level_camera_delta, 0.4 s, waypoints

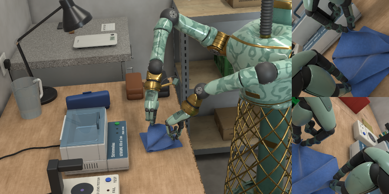R -25 798 1319, 0 100 0, -34 0 -94, 0, tips 13 33 103, 14 46 104, 6 37 55. L 51 830 1258, 0 100 0, 98 0 19, 0, tips 13 -33 104, 14 -46 105, 6 -37 55. Camera 867, -3 47 88, 100 6 0

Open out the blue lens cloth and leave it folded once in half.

R500500500500500500501t500503499i500498499m500500501 L498494499t500495499i500505498m500500501
